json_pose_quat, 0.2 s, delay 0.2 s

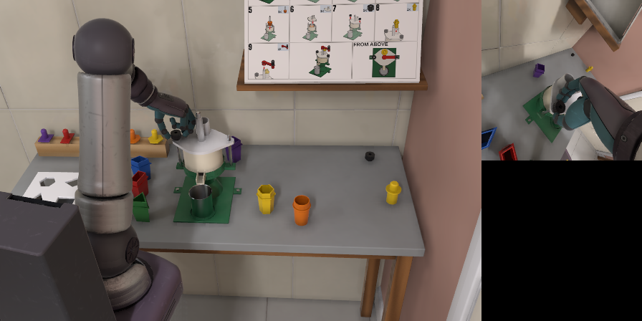R 528 65 201, -1 0 -100, 54 -84 0, 30, tips 14 24 124, 24 69 125, 7 69 125, -10 40 63, -22 40 56. Base. Camera -479 -457 952, 75 26 -61, 29 -96 -5
{"arm": {"position": [0.528, 0.065, 0.201], "rotation": [0.001, -0.959, -0.284, 0.003], "gripper": 0.030, "thumb": [0.014, 0.024, 0.124], "index": [0.024, 0.069, 0.125], "middle": [0.007, 0.069, 0.125], "ring": [-0.010, 0.040, 0.063], "little": [-0.022, 0.040, 0.056]}, "base": [0.000, 0.000, 0.000]}

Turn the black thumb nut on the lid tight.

{"arm": {"position": [0.527, 0.064, 0.202], "rotation": [0.001, -0.870, -0.492, 0.001], "gripper": 0.022, "thumb": [0.015, 0.028, 0.124], "index": [0.024, 0.064, 0.125], "middle": [0.006, 0.065, 0.125], "ring": [-0.010, 0.041, 0.066], "little": [-0.021, 0.039, 0.059]}}
